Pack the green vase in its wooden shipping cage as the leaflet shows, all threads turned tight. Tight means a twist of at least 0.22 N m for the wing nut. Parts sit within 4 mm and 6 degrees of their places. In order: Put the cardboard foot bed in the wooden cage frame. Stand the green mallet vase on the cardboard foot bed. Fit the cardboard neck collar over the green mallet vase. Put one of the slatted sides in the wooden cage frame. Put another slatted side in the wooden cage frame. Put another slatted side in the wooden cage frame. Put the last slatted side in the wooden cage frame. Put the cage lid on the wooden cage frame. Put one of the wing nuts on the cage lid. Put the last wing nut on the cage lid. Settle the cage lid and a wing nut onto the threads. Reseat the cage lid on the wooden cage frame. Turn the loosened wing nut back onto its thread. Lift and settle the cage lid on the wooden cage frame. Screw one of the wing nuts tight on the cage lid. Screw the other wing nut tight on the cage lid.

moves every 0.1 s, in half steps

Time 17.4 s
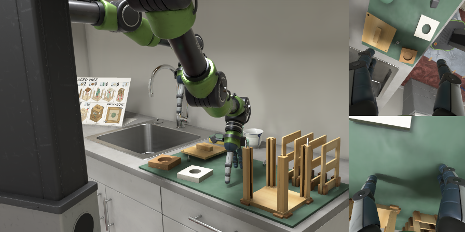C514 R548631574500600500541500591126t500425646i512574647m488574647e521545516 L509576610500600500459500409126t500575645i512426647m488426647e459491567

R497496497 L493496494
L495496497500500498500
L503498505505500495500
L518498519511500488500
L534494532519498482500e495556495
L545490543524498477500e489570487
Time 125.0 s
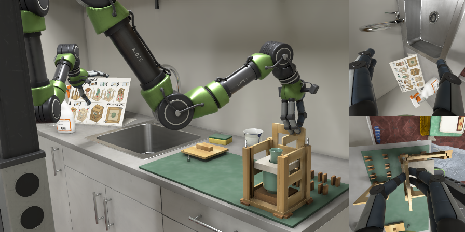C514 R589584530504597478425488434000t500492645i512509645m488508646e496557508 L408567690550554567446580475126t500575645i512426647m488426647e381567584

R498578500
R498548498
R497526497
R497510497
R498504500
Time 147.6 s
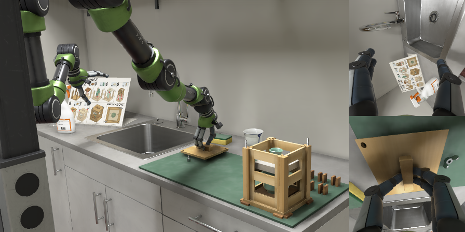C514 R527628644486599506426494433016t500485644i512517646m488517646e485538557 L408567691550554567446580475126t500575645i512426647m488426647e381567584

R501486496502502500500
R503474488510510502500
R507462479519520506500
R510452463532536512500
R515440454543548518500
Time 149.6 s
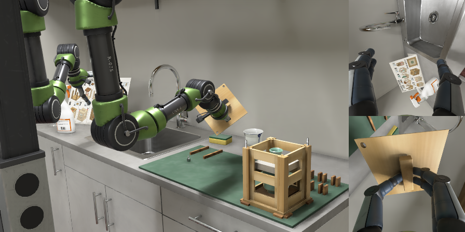C514 R542579604524521595448420531016t500485644i512517646m488517646e457567499 L408567690550554567446580475126t500575645i512426647m488426647e381567584

R519446437545560553500
R521448435545560553500
R521452435547558556500
R521456435547558556500
R521460435547558556500
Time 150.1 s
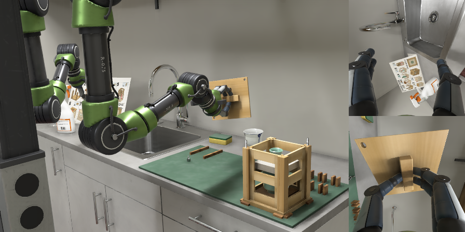C514 R547568591559508581496401512016t500485644i512517646m488517646e450567493 L408567690550554567446580475126t500575645i512426647m488426647e381567584

R521464435545560553500
R521468435545560553500
R521472435545560553500
R521474435545560555500
R523480436545560555500
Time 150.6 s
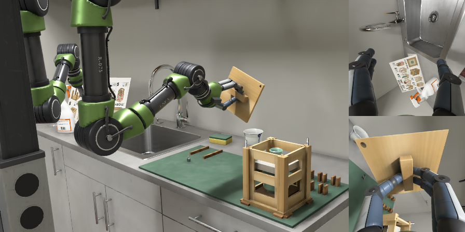C514 R552561576584515551533410473016t500485644i512517646m488517646e448567491 L408567690550554567446580475126t500575645i512426647m488426647e381567584

R525482436543560555500
R525488436543562553500t500523489
R525490436543562553500
R525496436541564553500
R525498436541564553500
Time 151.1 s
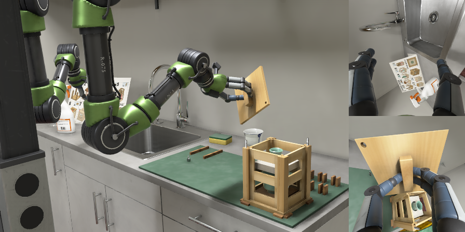C514 R558560562590540519541442430016t500484644i512517646m488517646e453567495 L408567690550554567446580475126t500575645i512426647m488426647e381567584

R525502436541564553500
R525504436539564552500
R526508438539566552500
R526510438537566554500
R526512438537566554500
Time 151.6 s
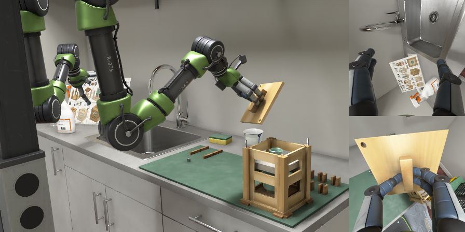C514 R563562549571570496515479403016t500484644i512517646m488517646e463567501 L408567690550554567446580475126t500575645i512426647m488426647e381567584

R526514438535566553500
R526516440533568553500
R526518440531568554500
R526518442530568556500
R526518442528568556500
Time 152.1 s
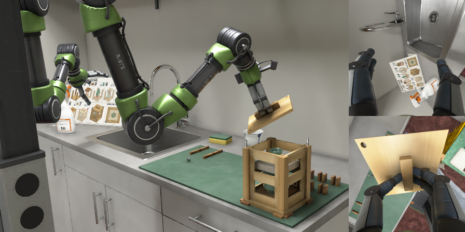C514 R568566536532594490470501405016t500484644i512517646m488517646e478564503 L408567690550554567446580475126t500575645i512426647m488426647e381567584

R526520442528566556500
R525524446524564555500
R521532452522556548500
R515538462516546539500
R508540475511530525500
